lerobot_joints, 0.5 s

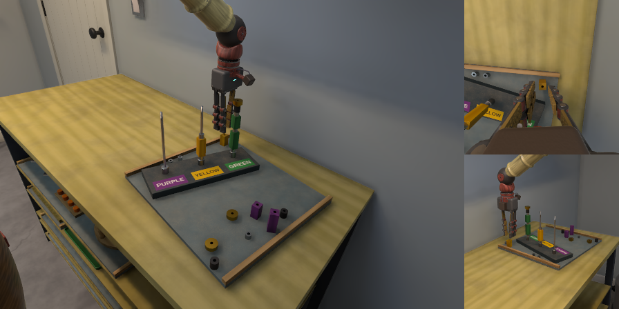R joints 10 54 19 50 0 56 -92, 801 -137 91, 0 0 -100, 99 -15 0, 29. Torso joints 323. Base. Camera 107 -547 496, 74 40 -54, 51 -85 8
{"j1.pos": 10.2, "j2.pos": 54.2, "j3.pos": 19.1, "j4.pos": 50.5, "j5.pos": 0.0, "j6.pos": 55.9, "j7.pos": -91.7, "grip.pos": 22, "t1.pos": 322.7, "forward.pos": 0.0, "left.pos": 0.0, "turn_left.pos": 0.0}

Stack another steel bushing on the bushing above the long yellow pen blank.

{"j1.pos": 10.3, "j2.pos": 54.8, "j3.pos": 19.0, "j4.pos": 50.0, "j5.pos": 0.0, "j6.pos": 55.6, "j7.pos": -91.8, "grip.pos": 22, "t1.pos": 322.8, "forward.pos": 0.1, "left.pos": 0.0, "turn_left.pos": 0.0}
